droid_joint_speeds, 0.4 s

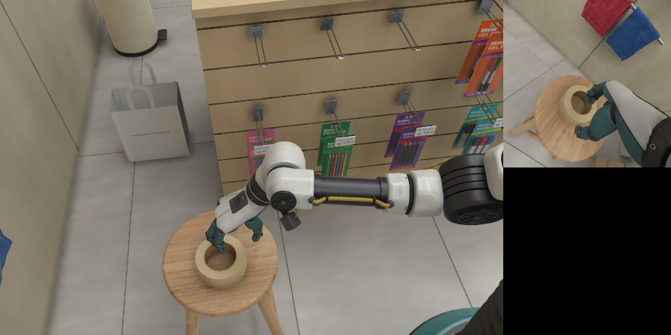R joints 31 13 76 25 -58 -22, 593 -299 498, -1 0 -100, 97 26 -1, 56, tips 15 11 124, 24 81 125, 6 83 125, -10 40 66, -22 39 60. Torso joints 153. Camera 517 177 1324, 5 -63 -77, -100 -1 -5

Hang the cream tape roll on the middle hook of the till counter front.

[0.01, -0.02, -0.13, 0.02, 0.13, -0.07, 0.52, 0.000, 0.010, -0.003, 0.000, -0.015, -0.002, 0.000, -0.006, -0.002, 0.000, 0.000, 0.000, 0.000, 0.003, -0.002, 0.000]
